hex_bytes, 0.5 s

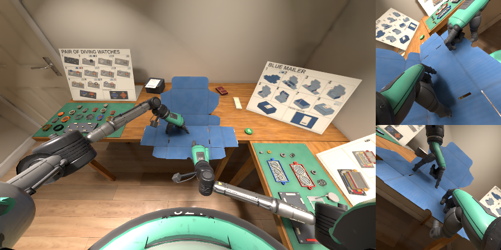R 35 576 310, -3 90 43, -5 -43 90, 28, tips 16 17 106, 16 77 107, 6 43 74, -10 41 66, -22 39 59. L -57 557 434, -1 100 0, -100 -1 -2, 72, tips 15 12 122, 15 -107 123, 6 -43 74, -10 -40 66, -21 -39 60. Base. Head 0 48. Camera 1449, 0 75 66, 100 0 0

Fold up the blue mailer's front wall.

7ABB376A0A0A79295FB6F80080080080080080080080080080080080080080080080080080080080080066D80080080081284A810800800800800800800800800800800800800800800
